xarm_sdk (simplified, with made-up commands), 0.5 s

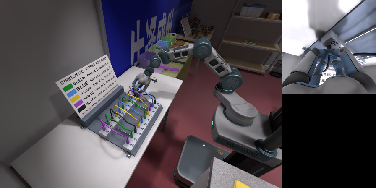R 723 93 888, 36 36 -86, -7 93 36, 3, tips 0 -9 158, 11 0 158, 0 14 160, -14 0 159. Base. Camera 326 731 1515, 37 -66 -66, -87 -49 1
arm.set_servo_cartesian([723.5, 92.5, 888.0, 157.5, 21.1, 175.7])
arm.set_gripper_position(16)
arm.move_thumb(0.0, -8.6, 158.5)
arm.move_index(11.0, 0.0, 158.4)
arm.move_middle(0.0, 13.5, 159.7)
arm.move_ring(-13.8, 0.0, 159.4)
base.move(0.0, 0.0, 0.0)

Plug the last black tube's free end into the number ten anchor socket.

arm.set_servo_cartesian([723.0, 91.7, 893.4, 157.8, 20.7, 175.9])
arm.set_gripper_position(0)
arm.move_thumb(0.0, -0.6, 154.5)
arm.move_index(1.6, 0.0, 153.4)
arm.move_middle(0.0, -0.2, 153.0)
arm.move_ring(-1.6, 0.0, 153.6)
base.move(0.1, 0.1, 0.0)
